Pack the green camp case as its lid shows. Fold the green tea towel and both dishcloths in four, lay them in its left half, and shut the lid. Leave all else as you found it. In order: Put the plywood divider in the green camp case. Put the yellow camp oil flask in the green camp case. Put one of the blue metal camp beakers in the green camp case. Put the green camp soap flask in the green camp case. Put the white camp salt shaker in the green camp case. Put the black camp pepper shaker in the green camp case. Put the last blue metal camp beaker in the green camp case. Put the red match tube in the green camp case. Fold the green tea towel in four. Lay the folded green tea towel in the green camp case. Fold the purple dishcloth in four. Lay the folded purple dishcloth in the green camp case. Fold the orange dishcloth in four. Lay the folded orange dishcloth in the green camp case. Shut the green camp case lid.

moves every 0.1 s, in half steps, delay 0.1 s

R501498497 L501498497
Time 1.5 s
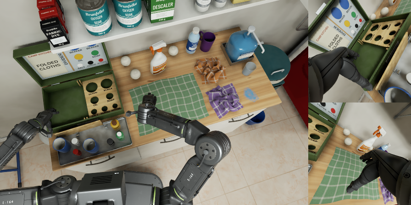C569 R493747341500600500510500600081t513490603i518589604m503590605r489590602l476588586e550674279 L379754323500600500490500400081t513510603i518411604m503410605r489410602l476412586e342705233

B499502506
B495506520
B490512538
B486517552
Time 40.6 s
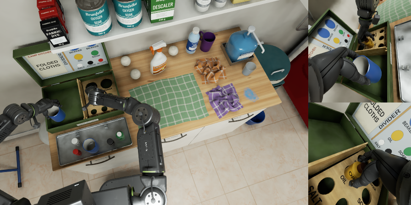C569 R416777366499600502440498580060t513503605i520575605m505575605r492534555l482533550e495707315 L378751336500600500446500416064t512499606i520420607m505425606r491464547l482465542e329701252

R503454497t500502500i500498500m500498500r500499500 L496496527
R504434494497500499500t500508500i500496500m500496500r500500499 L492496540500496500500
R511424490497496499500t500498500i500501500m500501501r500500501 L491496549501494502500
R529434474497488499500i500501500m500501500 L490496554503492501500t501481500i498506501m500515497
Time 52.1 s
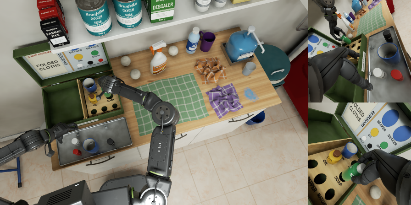C569 R437759371500600499439501580033t513515604i520561605m505560605r491536547l482535543e514698313 L398760307500600501434501425081t513510603i520412605m506410605r492466556l482467550e325703243

R502534499502500499500 L505548490
R501526497 L503536495e504504511
R503516497502500499500 L501522497e503500510
L501510497
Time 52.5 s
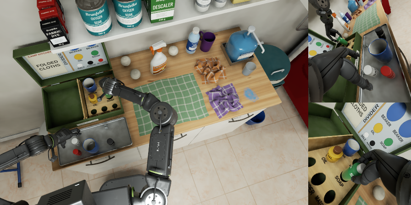C569 R437766372500600500440500580033t513515604i520561605m505560605r491536547l482535543e512701314 L399768304500600500432500427081t513510603i520412605m506410605r492466556l482467550e325706243

hold
hold
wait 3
R503498497 L504498499
L504498501
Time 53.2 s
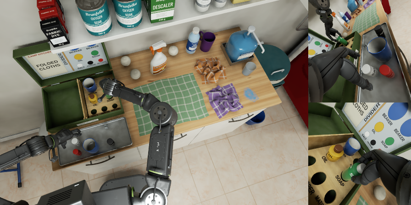C569 R437767372500600500440500580033t513515604i520561605m505560605r491536547l482535543e513702314 L399770304500600500432500426081t513510603i520412605m506410605r492466556l482467550e325706243

hold
R504498499
hold
hold
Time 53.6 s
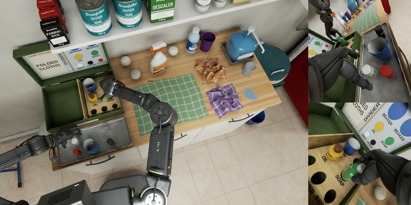C569 R438767372500600500440500580033t513515604i520561605m505560605r491536547l482535543e513702314 L399770304500600500432500426081t513510603i520412605m506410605r492466556l482467550e325706244

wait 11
Rt503524494i497486497
hold
hold
hold
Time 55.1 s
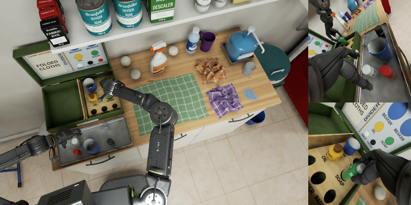C569 R438767372500600500440500580033t514514604i519561606m505559605r491536547l482535543e513702314 L399770304500600500432500426081t513510603i520412605m506410605r492466556l482467550e325706244

hold
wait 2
Rt500525494
hold
hold
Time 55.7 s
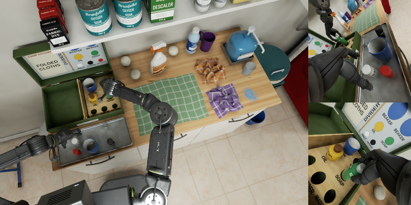C569 R438767372500600500440500580033t514514605i519560606m505559605r491536547l482535543e513702314 L399770304500600500432500426081t513510603i520412605m506410605r492466556l482467550e325706244

hold
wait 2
Lt500495502i500502501m500502500
R501498497503500501500 L501502497t500488502i500507501m500507500
R503500495 L501504497t500484501i500512500m500512500
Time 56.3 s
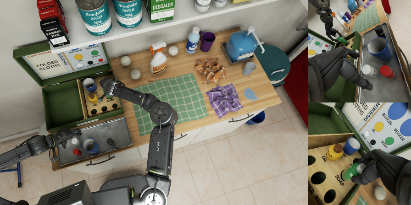C569 R438767372500600500440500580033t514514605i519560606m505559605r491536547l482535543e513702314 L399770304500600500432500426081t513509603i520412605m506411605r492466556l482467550e325706244

R503502495505500503500 L501508497i500511500m500512500
R503504495507500502500 L503510497t500492499i500510499m500512500
R503508495t500525494i499487497 L503512497i500505500m500510500
R503510497 L503512497t500497500i500505500m500505500
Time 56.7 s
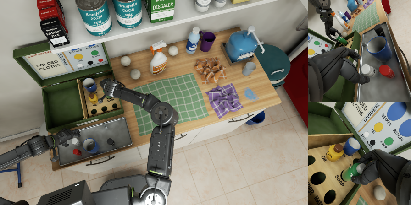C569 R438767372499600503440497580033t513514605i519560606m505559605r491536547l482535543e514702314 L399771304500600500432500427056t513493605i520426605m506425605r492466556l482467550e325707244

R503510497 L501512497t500496500i500501500m499500500
R502510499 L502512499t500490500i500503500m500501500r500500499l500500499
R501512497 L501512497t500499500i500501500r500501500l501500500
R501512497 L501512497m500502500r500501500
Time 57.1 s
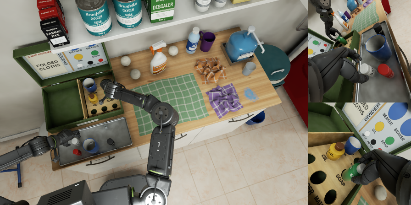C569 R438770372499600504440496580033t512514605i519560606m505559605r491536547l482535543e514703314 L399773304500600500432500427046t513488604i520430605m505429605r492466555l482467550e325708244

R501512497 L501512497r500500501
R501510497 L501512497
R501512497 L503514497
R503512497 L504512499
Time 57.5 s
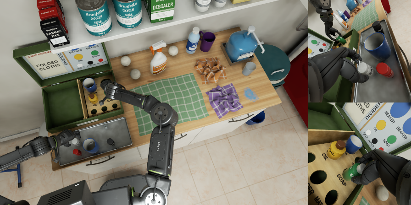C569 R438772372499600504440496580033t512514605i519560606m505559605r491536547l482535543e513705314 L399776304500600500432500427046t513489604i520431605m505431605r492467556l483467550e326709245

R503512497 L502512499
R501510497 L502510499
R501510497 L501508497
R501510497 L503506497
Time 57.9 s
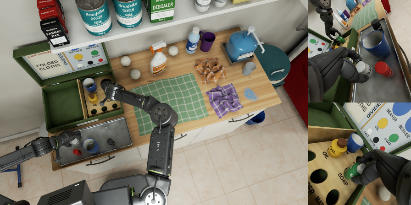C569 R438774372499600504440496580033t512514605i519560606m505559605r491536547l482535543e513706314 L399778304500600500432500426046t513489604i520431605m505431605r492466556l483467550e326710245

R503510497
R503510497
R501508497
L501498497
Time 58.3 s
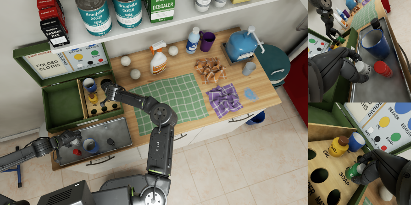C569 R438777372499600504440496580033t512514605i519560606m505559605r491536547l482535543e513707314 L399779304500600500432500426046t513489604i520431605m505431605r492466556l483467550e326710246

R503498497
Rt503525494
hold
R501498497
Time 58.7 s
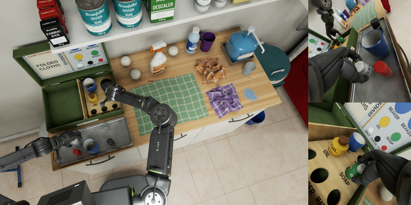C569 R438777372499600504440496580033t512514605i519560606m505559605r491536547l482535543e513707314 L399779304500600500432500426046t513489604i520431605m505431605r492466556l483467550e326710246

hold
hold
Rt502517497i499492498m500492497 Lt500496500i500504500m500504500
Rt500504500i500498500m500498500 Lt500495500i500505500m500505500
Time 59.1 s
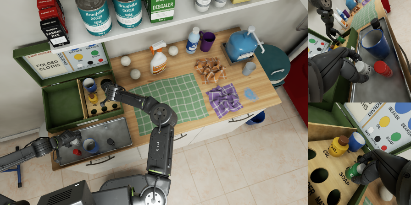C569 R438776372499600504440496580033t512514605i519560606m505559605r491536547l482535543e513707314 L399779304500600500432500426046t513489604i520431605m505431605r492466556l483467550e326710246

Rt500499500i500501500m500501500 Li500505500m500505500
Rt500499500i500501500m500501500 Lt500496500i500505500m500505500
Rt500499500i500502500m500502500 Lt500496500i500505500m500505500
Rt500498500i500502500m500502500 Li500505500m500505500
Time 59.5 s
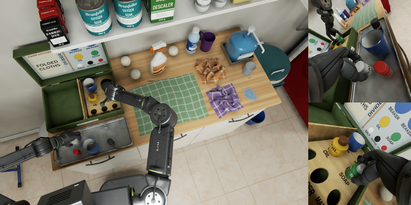C569 R438776372499600504440496580037t512512605i519562606m505561605r491536547l482535543e513707314 L399779304500600500432500426035t513485604i520437605m505437605r492466556l483467550e326710246

Rt500495500i500507500m500508500r500500501l500500501 Lt499496500i500505500m500505500
Rt500493500i500510500m500511500r500499504l500499503 Lt499496500i500505500m500505500
Rt500495500r500499503 Lt500499500i500501500m500501500
Rr500499505l501499504 Lt501491498i500503499m500504498r500500498l500500499
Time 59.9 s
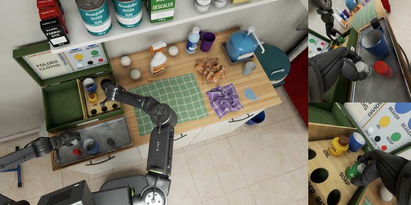C569 R438776372499600504440496580049t512508605i519568606m505569605r491535549l482534544e513707314 L399779304500600500432500426028t512482605i520442606m505442606r492466556l483467550e326710246

Rr500499504l500500503 Lt502483496i499507498m500507497l500500498
Rt501500500r500499504 Lt502478494i499510497m500510496r500500497
Rr500500502l500500501 Lt502480494l500500498
Lt502480494i499511497m500511496r500500498l500500498
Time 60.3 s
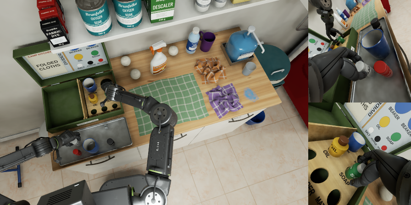C569 R438776372499600504440496580055t512505605i519573606m505573605r491534554l482534548e513707314 L399779304500600500432500426024t513479604i520443605m505443605r492466554l482467548e326710246

Rr500500501l501500501 Lr500500498
Li498511497r500500498l501500498
Rl500500501 Lm499511496r500500498
Rl500499501
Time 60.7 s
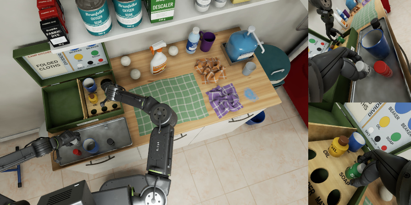C569 R438776372499600504440496580055t513505605i519573606m505573605r491534555l482534549e513707314 L399779304500600500432500426024t513479604i521443605m506443605r492467551l482467546e326710246

Lr500500498l500500498
hold
R503492497 L504492499
R501470497498500501500 L504472499
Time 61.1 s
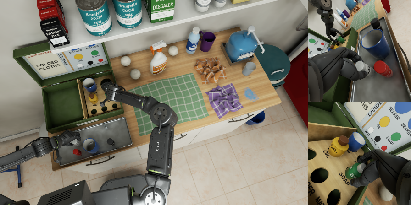C569 R438776372499600504440496580055t513505605i519573606m505573605r491534556l482533550e513707314 L399779304500600500432500426024t513479604i520443605m505443605r492467549l482467544e326710246

R503446495496500499500 L504448499r500499499l500499499
R506422487493496498500 L503422501
R515418470493488498500 L503406510
R528436444496476499500e554464484 L507404527500494500500
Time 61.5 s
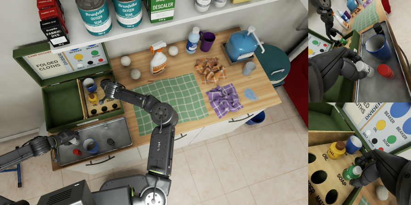C569 R438769372499600502439498580055t513505605i519573606m505573605r491533556l482533550e514704314 L399772304500600500432500426024t513479604i520443605m505443605r492466548l482466543e325708244

R541460419498466501500e573474478 L514412548500486500500r500499499l500499500
R548478404500460500500e584484473 L524432568500478500500e530456560
R551486399498456501500e584492468 L533454582500476500500e540464577
R548488396497456499500 L540476590501474502500e550472589
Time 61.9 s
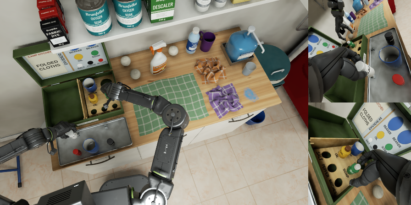C569 R443760360500600501427499568055t513505605i519573606m505573605r491533556l482533550e526698310 L401756311500600500437500422024t513479604i520443605m505443605r492465547l482465543e328701248

R539492395497456499500 L544490595501472502500r499499499e555484591
R523498389497458499500 L546500594502472499500e563490591
R504504385498460501500 L548500594502472499500
R490508381498462501500 L548502594502472499500
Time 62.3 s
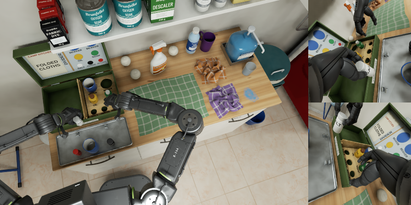C569 R450758342500600500412500547055t513505605i519573606m505573605r491533556l482533550e539697305 L408753328500600499451499413024t513479604i520443605m505443605r491464547l482465543e337697264

R484510381498462501500 L544506589503472501500
R482510382498462501500 L537520574503478501500
R481512384500462500500e497504503 L526536555504484499500
R482518388500464500500e485502507 L514548529504490499500
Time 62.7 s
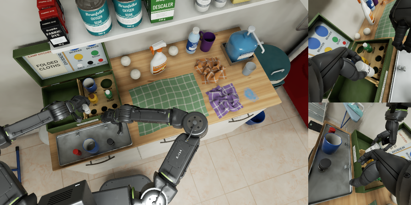C569 R448760322500600500403500525055t513505605i519573606m505573605r491533556l482533550e542698303 L416755344500600499465499406024t513479604i520443605m505443605r491464547l482465543e349697277

R482526401497468499500 L506552511
R488536432497478499500 L500550500
R493542465 L499544496
R498538486 L499534498
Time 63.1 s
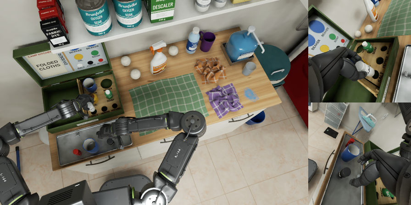C569 R446764305500600500400500506055t513505605i519573606m505573605r491534556l482533550e540699304 L418763348500600500469500405024t513479604i520443605m505443605r491464547l482465543e352701281

R500528494 L499524498e506510506
R501514496
R501506497
hold
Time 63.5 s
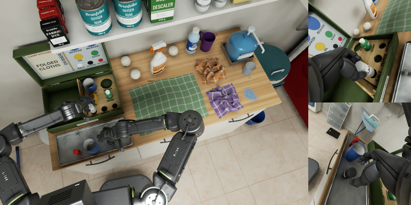C569 R445769304500600500400500505055t513505605i519573606m505573605r491533556l482533550e539702305 L418768348500600500469500405024t513479604i520443605m505443605r491464547l482465543e352704281

hold
hold
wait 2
R497498497
L499498496
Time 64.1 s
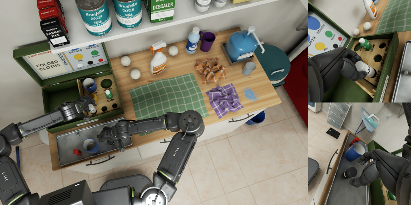C569 R446770304500600500400500505055t513505605i519573606m505573605r491534556l482533550e539703305 L418768348500600500469500405024t513479604i520443605m505443605r491464547l482465543e352704281

hold
R499500498
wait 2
Ri500501500m500499500
R501500497t500504500i500497500m500495500
R499504498 L499502498
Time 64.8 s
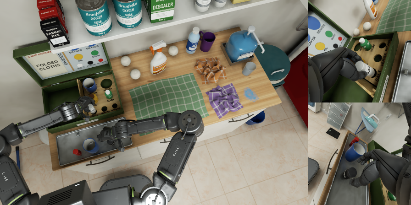C569 R445770304500600500400500505055t513505605i519573606m505573605r491533556l482533550e539703305 L417768348500600500469500405024t513479604i520443605m505443605r491464547l482465543e352704281

R499508498 L499504498
R499510496t500501500i500501500 L499506498
R501512496t500507499i500497499m500496499r500500499l500500499 L499508498
R501512496t500501500i500498500m501500500r500501500l501500500 L501510497
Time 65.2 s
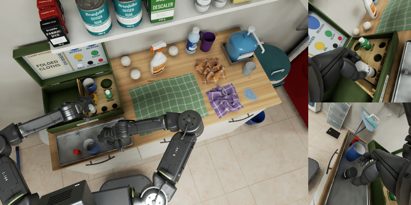C569 R445771304500600500400500505048t513509605i519570606m505568605r491534556l482533550e539703306 L417769348500600500469500405024t513479604i520443605m505443605r491464547l482465543e352704281

R501512497 L501510497
R499512498m500502500 L501510497
R499512498 L499512498
R501514497 L499512498
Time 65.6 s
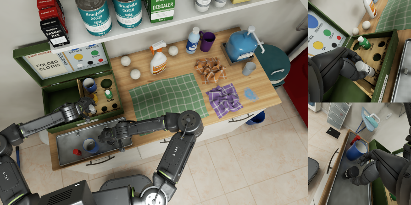C569 R445773304500600500400500505046t513510605i519568606m506568605r492534556l483533550e539705306 L417771348500600500469500405024t513479604i520443605m505443605r491464547l482465543e352705281

R501514497 L499512498
R501514497 L501512497
R499512498 L501512496
R499512496 L499512496
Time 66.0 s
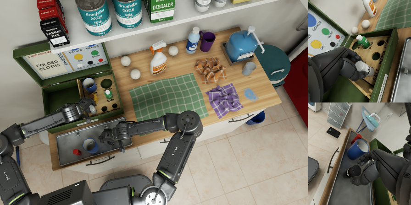C569 R445776304500600500400500505046t513510605i519568606m505568605r492534556l483533550e539707306 L417774348500600500469500405024t513479604i520443605m505443605r491464547l482465543e353707282

R499512496 L499512496
R499510498 L499512498
R501508497 L501512497
R501506497 L501510497
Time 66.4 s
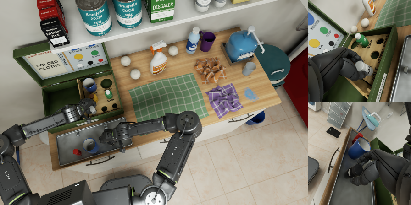C569 R445778304500600500400500505046t513510605i519568606m505568605r492534556l483533550e538708306 L417776348500600500469500405024t513479604i520443605m505443605r491464547l482465543e353708282

L501510497
L499508498
L499508498
hold
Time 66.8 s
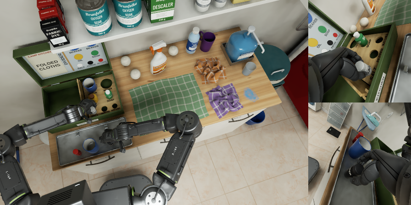C569 R445779304500600500400500505046t513510605i519568606m505568605r492534556l483533550e538709306 L417778348500600500469500405023t513479604i520443605m505443605r491464547l482465543e353710282

L501504497
L501498497
hold
hold
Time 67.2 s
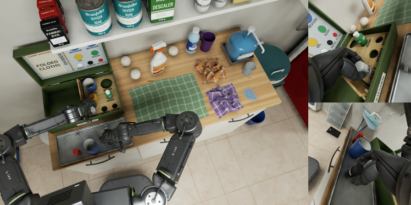C569 R445779304500600500400500505046t513510605i519568606m505568605r492534556l483533550e538709306 L417778348500600500469500405023t513479604i520444605m505443605r491464547l482465543e353710282

hold
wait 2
Rt500504500i501496500m500496501 Lt502486496i499507498m500506498
Rt500505500i501495500 Lt500497500i500502500m500502500
Ri500495500m500495500 Lt500501500i500499500m500499500
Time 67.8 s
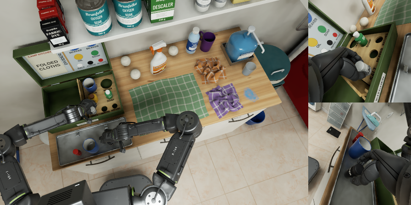C569 R445779304500600500400500505045t513511605i520568606m505568605r492534556l483533550e538709306 L417778348500600500469500405024t513479604i520443605m505443605r491464547l482465543e353710282

Rt500505500i500494500m500494500 Lt500501500i500499500m500499500
Rt500505500i500493500m500494500 Lt500501500i500498500m500498500
Ri500493500m500494500 Lt500502500i500497500m500497500
Rt500505500i500493500m500494500 Lt500506500i500493500m500493500r500500501l500500501
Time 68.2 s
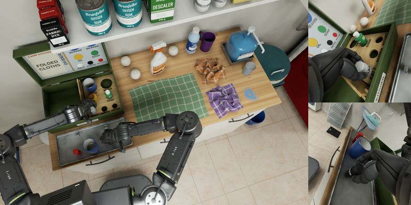C569 R445779304500600500400500505031t513517605i520560606m505561606r492534556l483533550e538709306 L417778348500600500469500405028t513482605i520442605m505441605r491464547l482465543e353710282

Rt500501499i500498499m500494499 Li500493500m500493500r500502505l500501503
Rt500503499i500497499m500498499 Lr500501504l500501502
Rt501512497i499493498m500496498r500500499l500500499 Ll501502504
Rt501520495i498490497m500494497r500500497l500500498 Lr500500502l500500503
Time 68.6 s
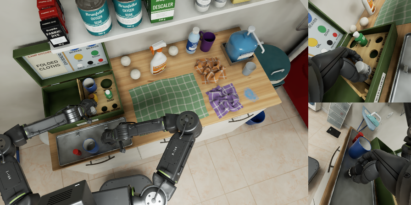C569 R445779304500600500400500505027t513516605i520556605m505556606r492534556l483533550e538709306 L417778348500600500469500405041t513487605i520434605m505434606r491466550l481466545e353710282

Rt502524493i498488496m500491496
Rt502522494i498488497l501500498 Lr500500502l500500501
Rr500500498l501500498 Ll501500501
Rr500500498 Lr500500502
